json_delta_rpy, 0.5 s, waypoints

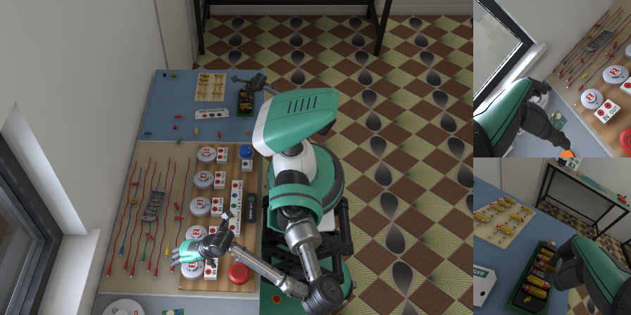R 239 -586 62, 23 -5 -97, -1 -100 5, 2, tips 15 34 124, 16 58 125, 7 45 63, -10 42 56, -22 41 51. L 358 375 245, 0 0 -100, -97 26 0, 96, tips 15 12 123, 21 -106 124, 4 -106 125, -13 -107 122, -28 -104 102. Base. Camera 144 1052 1563, 6 -64 -77, -100 -6 -4

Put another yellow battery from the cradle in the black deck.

{"right": {"position": {"x": 1.5, "y": -0.3, "z": -14.0}, "rotation": {"roll": 0.1, "pitch": 0.1, "yaw": 0.0}, "grip": 0.00, "thumb": {"thumb_x": 1.0, "thumb_y": 12.0, "thumb_z": -4.4}, "index": {"index_x": 1.8, "index_y": -11.9, "index_z": -4.3}, "middle": {"middle_x": 0.0, "middle_y": 0.0, "middle_z": -0.1}, "ring": {"ring_x": -0.5, "ring_y": -0.5, "ring_z": 0.5}, "little": {"little_x": 0.7, "little_y": -0.9, "little_z": 0.6}}, "left": {"position": {"x": 0.3, "y": -0.4, "z": -0.1}, "rotation": {"roll": -0.2, "pitch": 0.1, "yaw": 0.8}}, "base": {"forward": 0.1, "left": 0.1, "turn_left": 0.0}}
